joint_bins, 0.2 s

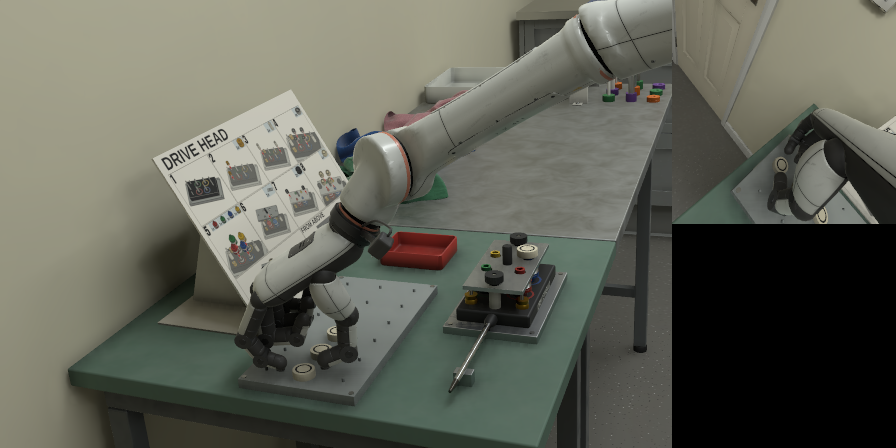R joints 18 14 107 20 31 -50, 664 -128 22, 0 -1 -100, 100 4 0, 21, tips 24 37 154, 24 96 157, 9 61 106, -14 57 94, -30 55 85. Torso joints 357. Base. Camera 444 875 599, 15 -93 -35, -99 -12 -9

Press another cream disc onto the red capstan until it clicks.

128 130 130 133 124 124 39 128 128 128 128 128 128 128 128 128 128 128 128 128 128 128 128 128 128 128
